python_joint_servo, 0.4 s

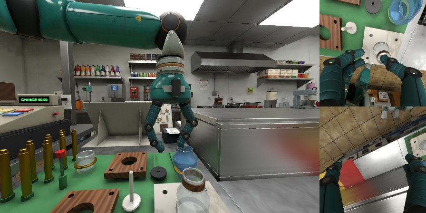R joints 104 89 -62 107 116 -109 -43, 377 -321 360, 0 0 -100, 0 100 0, 126, tips 0 -75 146, 12 74 147, -12 74 147. L joints 106 52 -84 106 -77 81 15, 425 84 186, 1 -1 -100, 51 -86 1, 32, tips 0 24 144, 12 -25 146, -12 -25 146. Torso joints 480. Base. Head 19 4. Camera 195 30 281, 94 33 -7, 33 -95 0
right.servo_j([1.809, 1.549, -1.081, 1.860, 2.024, -1.901, -0.747])
right.gripper.move(0.126)
right.move_thumb(0.000, -0.075, 0.146)
right.move_index(0.012, 0.074, 0.147)
right.move_middle(-0.012, 0.074, 0.147)
left.servo_j([1.845, 0.905, -1.462, 1.850, -1.349, 1.415, 0.267])
left.gripper.move(0.032)
left.move_thumb(0.000, 0.024, 0.144)
left.move_index(0.012, -0.025, 0.146)
left.move_middle(-0.012, -0.025, 0.146)
torso.move(0.480)
base.move(0.000, 0.000, 0.000)
head.move(0.333, 0.065)

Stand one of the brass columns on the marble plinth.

right.servo_j([1.809, 1.548, -1.081, 1.859, 2.023, -1.902, -0.747])
left.servo_j([1.790, 1.151, -1.456, 1.866, -1.328, 1.447, -0.225])
left.gripper.move(0.034)
left.move_thumb(0.000, 0.026, 0.146)
left.move_index(0.012, -0.025, 0.147)
left.move_middle(-0.012, -0.025, 0.147)
